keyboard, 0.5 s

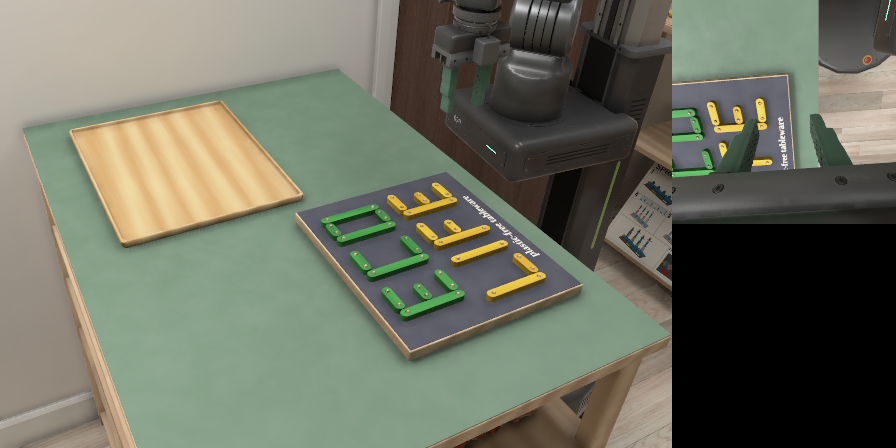R 217 489 1007, 0 100 -1, 88 1 48, 50. Base. Camera 654, 2 59 81, 100 -3 0

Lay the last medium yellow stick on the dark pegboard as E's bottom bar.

> r4 w3
